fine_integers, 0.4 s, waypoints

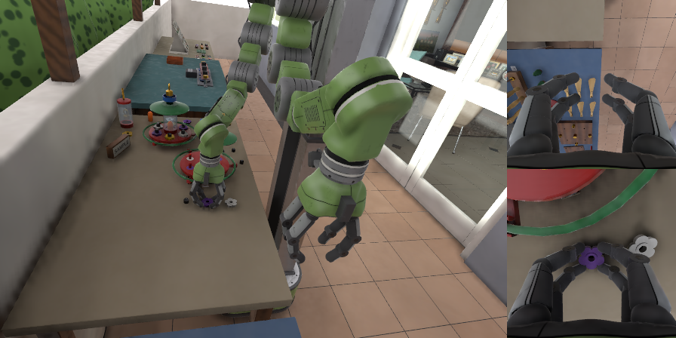R 276 235 14, 0 0 -100, -97 23 0, 17, tips 19 -16 146, 18 17 146, -18 17 146, -18 -17 146. L 134 655 269, 0 0 -100, -100 3 0, 36, tips 18 26 146, 18 -26 146, -18 -26 146, -18 26 146. Base. Camera 333 938 611, -22 -81 -54, -97 18 13
27648,23472,1413,19517,-24613,2,1714,1865,-1644,14582,1842,1670,14592,-1842,1668,14583,-1842,-1699,14594,13381,65499,26872,21852,-22548,2,3566,1842,2573,14644,1842,-2593,14644,-1842,-2593,14644,-1842,2590,14642,0,0,0

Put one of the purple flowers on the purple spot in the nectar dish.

27648,23383,1940,19512,-24603,14,214,1839,-490,14150,1842,-108,13862,-1842,-45,13870,-1842,84,13863,13389,65496,26829,21846,-22547,-55,3542,1842,2585,14645,1842,-2576,14656,-1842,-2577,14656,-1842,2573,14654,-11,14,0
